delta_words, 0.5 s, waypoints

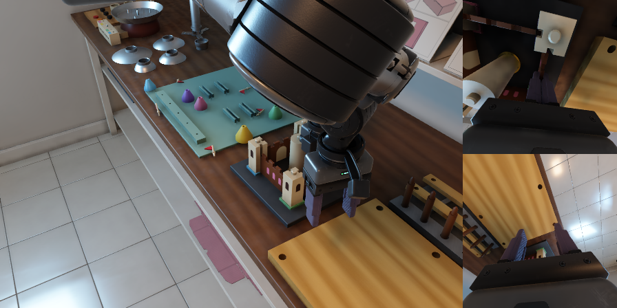R 149 527 508, 0 100 0, -96 0 -28, 57. L 182 672 783, -1 100 0, 52 0 -85, 5. Base. Camera 748, -2 61 79, 100 4 0

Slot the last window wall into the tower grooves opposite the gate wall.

R right 0 L right 1 down 2 near 1 tipaway 0 open 23 B500500500
